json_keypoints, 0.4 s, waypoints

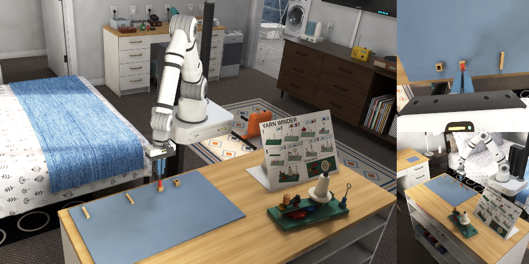R 357 -341 962, 0 0 -100, -2 -100 0, 4. Base. Camera 1436 -959 1811, -71 52 -47, 56 83 8
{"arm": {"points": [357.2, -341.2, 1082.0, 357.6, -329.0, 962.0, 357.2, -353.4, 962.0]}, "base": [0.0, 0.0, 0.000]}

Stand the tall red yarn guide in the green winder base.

{"arm": {"points": [357.3, -341.3, 1100.8, 357.7, -331.1, 980.8, 357.3, -351.5, 980.8]}, "base": [-0.1, 0.0, 0.000]}
